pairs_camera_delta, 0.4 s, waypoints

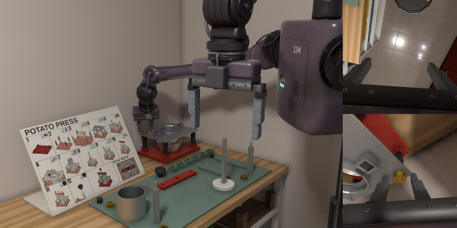R -121 67 1626, -10 76 64, -96 9 -26, 42. L 96 23 650, 1 97 26, 84 13 -53, 110. Base. Camera 615, -1 -97 -26

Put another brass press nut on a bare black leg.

R: position x=+19 y=-14 z=-57 rotation rx=-2.6 ry=-9.5 rz=-6.3 | L: position x=+0 y=+0 z=+0 rotation rx=+0.1 ry=+0.0 rz=+0.0 | base forward=+0 left=+0 turn_left=+0.0
